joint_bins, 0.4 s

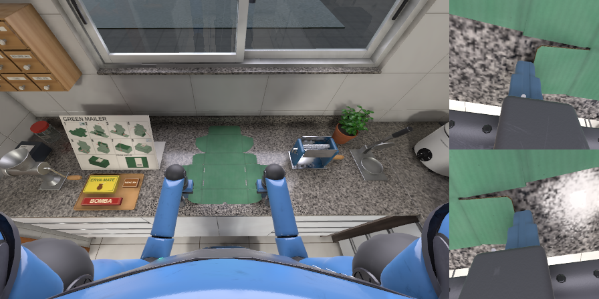R joints -4 -6 106 0 -100 4, 400 -195 29, 0 0 -100, 0 -100 0, 0. L joints -6 -5 105 0 -100 6, 402 182 30, 0 0 -100, 0 -100 0, 0. Torso joints 836. Base. Head -1 56. Camera 102 -1 850, 57 -1 -82, -1 -100 0

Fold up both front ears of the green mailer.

133 127 125 126 131 123 3 134 127 125 127 132 121 0 128 128 128 128 128 128
